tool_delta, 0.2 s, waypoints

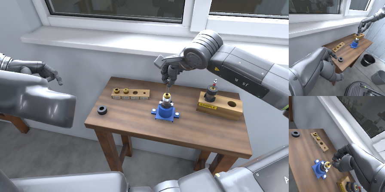R 77 401 470, -5 100 5, -33 -6 94, 2, tips 15 36 125, 24 53 125, 7 53 126, -10 41 60, -21 40 55. L -345 401 450, 54 73 -42, -60 0 -80, 39, tips 15 -9 124, 15 -84 125, 7 -43 74, -10 -40 66, -21 -39 59. Camera 586, -2 71 71, 100 2 0

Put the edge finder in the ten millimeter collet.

R500500503501501500499t500506498i499499500m500497498r500500499l500500500 L499500500500500500501t500500500i500500500m500500500r500499500l501500499
